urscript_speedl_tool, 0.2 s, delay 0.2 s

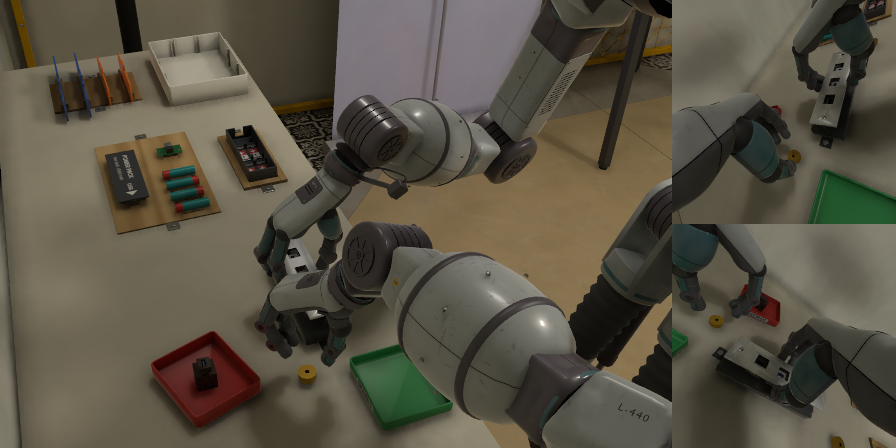R -49 793 933, -3 100 4, -93 -2 -37, 45, tips 22 25 153, 34 91 155, 9 91 155. L -34 793 758, 0 100 0, 92 0 -39, 40, tips 22 -28 153, 34 -88 154, 10 -88 154. Camera 858, 0 60 80, 100 -1 0

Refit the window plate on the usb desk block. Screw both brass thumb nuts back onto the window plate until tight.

speedl(in_tool([0.005, 0.001, 0.013, 0.00, 0.00, 0.00]), a=5) # right
rq_move(189) # right
set_thumb([0.000, 0.000, 0.000]) # right
set_index([0.000, 0.000, 0.000]) # right
set_middle([0.000, 0.000, 0.000]) # right
speedl(in_tool([0.000, 0.000, 0.000, 0.00, 0.00, 0.00]), a=5) # left
rq_move(170) # left
set_thumb([0.000, 0.000, 0.000]) # left
set_index([0.000, 0.000, 0.000]) # left
set_middle([0.000, 0.000, 0.000]) # left
